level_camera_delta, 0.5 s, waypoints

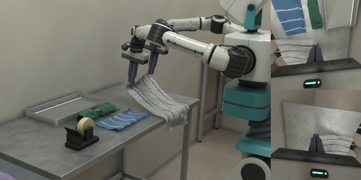R 100 483 2022, -16 99 7, 82 17 -55, 2. L -5 496 1837, -12 99 12, -82 -17 55, 3. Base. Camera 1446, 1 28 96, 100 -3 0

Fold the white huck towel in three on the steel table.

R477490515508500513501 L476491515509500513497 B500500500
